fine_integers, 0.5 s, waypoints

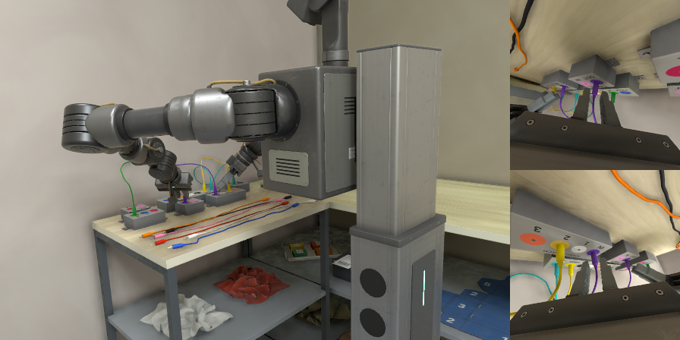R 627 -59 76, 43 56 -71, -79 61 0, 19. L 620 113 74, 52 -57 -63, 74 67 1, 19. Base. Camera -517 761 380, 74 -64 -18, -66 -75 -5
62747,-5869,7633,-10621,21564,4410,1913,62024,11338,7385,9383,20931,-4377,1911,0,0,0

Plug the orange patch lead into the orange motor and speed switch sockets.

57118,-9887,16320,-12252,22466,3966,1913,56085,15289,16083,11422,21838,-4281,1911,3,0,-2
